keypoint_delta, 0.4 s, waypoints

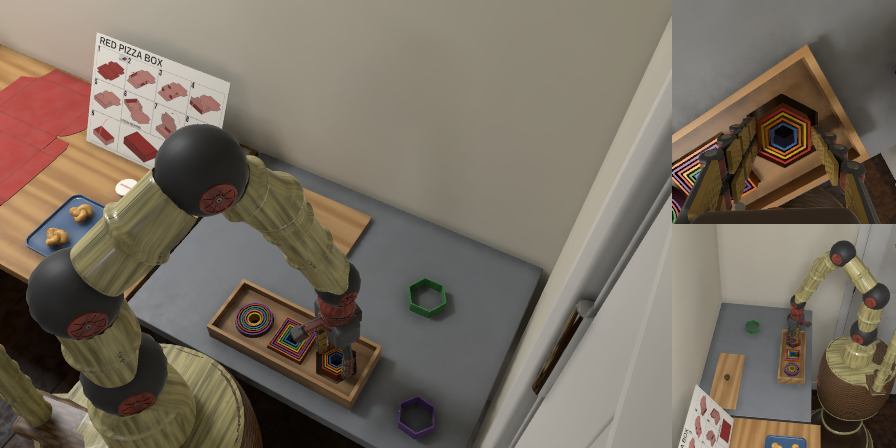R 7 1205 619, 0 100 0, 51 0 -86, 64. Base. Camera 1253, 0 78 63, 100 0 0

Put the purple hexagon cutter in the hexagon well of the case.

R500490500495499510506499492 B500500500
